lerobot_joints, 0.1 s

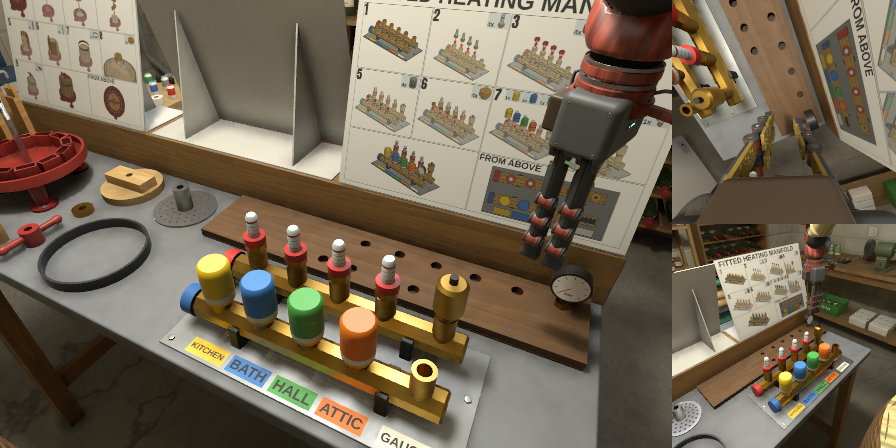R joints 46 34 27 67 0 52 -101, 516 -495 1003, -1 2 -100, 81 -58 -2, 31. Torso joints 325. Base. Camera 86 -332 1322, 78 17 -60, 21 -98 -2
{"j1.pos": 45.8, "j2.pos": 34.4, "j3.pos": 27.1, "j4.pos": 67.1, "j5.pos": 0.5, "j6.pos": 52.0, "j7.pos": -100.5, "grip.pos": 23, "t1.pos": 324.9, "forward.pos": 0.0, "left.pos": 0.0, "turn_left.pos": 0.0}

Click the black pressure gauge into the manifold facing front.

{"j1.pos": 46.3, "j2.pos": 42.3, "j3.pos": 24.3, "j4.pos": 59.4, "j5.pos": 0.2, "j6.pos": 53.7, "j7.pos": -114.9, "grip.pos": 23, "t1.pos": 324.9, "forward.pos": 0.0, "left.pos": 0.0, "turn_left.pos": 0.0}
